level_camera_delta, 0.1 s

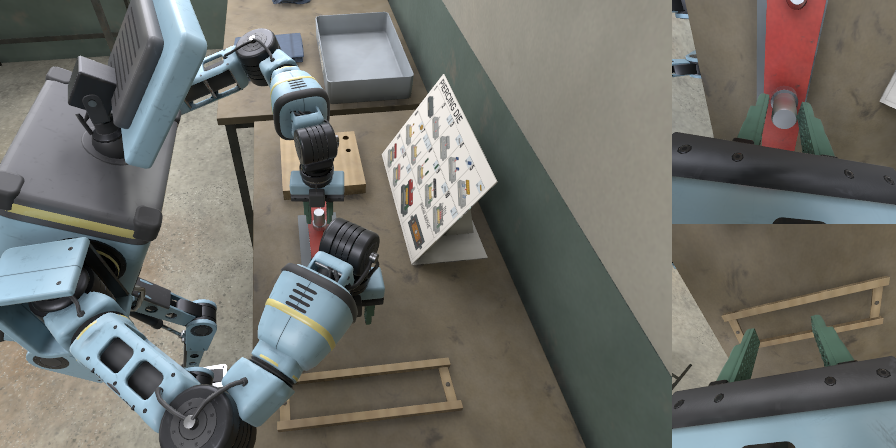R 15 754 444, 0 100 0, 99 0 11, 60. L -46 780 718, 0 100 0, 100 0 -1, 34. Base. Camera 1757, -1 75 67, 100 1 0

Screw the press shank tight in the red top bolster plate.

R500500500 L500500500500557500466
